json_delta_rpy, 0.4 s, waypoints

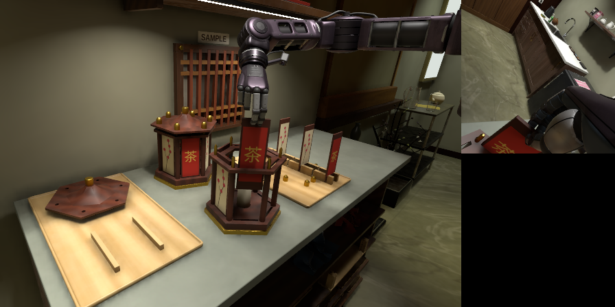R 485 77 295, -2 4 -100, -49 87 4, 0, tips 13 33 104, 20 46 105, 5 47 105, -9 36 47, -18 36 43. Base. Camera 264 618 446, 42 -82 -37, -88 -48 6

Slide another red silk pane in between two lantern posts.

{"arm": {"position": {"x": 0.9, "y": 0.1, "z": -73.7}, "rotation": {"roll": -0.1, "pitch": -0.1, "yaw": 0.0}, "grip": 0.00, "thumb": {"thumb_x": 1.8, "thumb_y": 13.0, "thumb_z": -5.1}, "index": {"index_x": -1.5, "index_y": -6.4, "index_z": -2.6}, "middle": {"middle_x": -0.5, "middle_y": -5.2, "middle_z": -2.2}, "ring": {"ring_x": -0.1, "ring_y": 0.3, "ring_z": 0.0}, "little": {"little_x": 0.3, "little_y": 0.0, "little_z": -0.1}}, "base": {"forward": 0.1, "left": 0.3, "turn_left": 0.0}}
